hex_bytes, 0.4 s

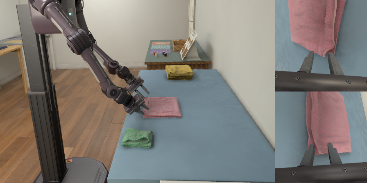R 15 625 1444, 59 63 51, 74 -67 -2, 30. L 28 627 1711, 67 74 -6, -74 67 2, 34. Base. Camera 1446, -1 33 94, 100 4 0

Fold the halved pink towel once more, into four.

80B79373889E76085FAFF80988274F74880E813AA7800800800
